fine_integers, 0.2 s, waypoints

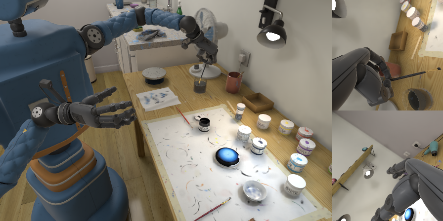R 490 39 1068, 37 92 14, 93 -38 3, 96, tips 17 -13 122, 29 106 124, 6 107 125, -18 107 121. L 460 637 953, -18 34 -93, -93 -37 4, 0, tips 18 -36 108, 24 -51 109, 6 -45 66, -13 -42 59. Camera 887 -281 1384, -48 65 -59, 81 59 -1
48954,3899,106762,-13554,-9442,-15879,9600,1684,-1268,12194,2906,10595,12350,560,10699,12462,-1797,10678,12109,45995,63673,95295,-24050,16511,5087,0,1758,-3639,10753,2427,-5106,10934,560,-4488,6568,-1346,-4224,5851

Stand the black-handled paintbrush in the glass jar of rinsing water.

48940,3895,106774,-13549,-9442,-15886,9600,1682,-1267,12195,2905,10594,12350,560,10697,12462,-1797,10676,12109,44940,68284,96259,-22576,16701,6440,15,1845,-3996,10633,2429,-4628,10640,560,-4498,6570,-1333,-4228,5867
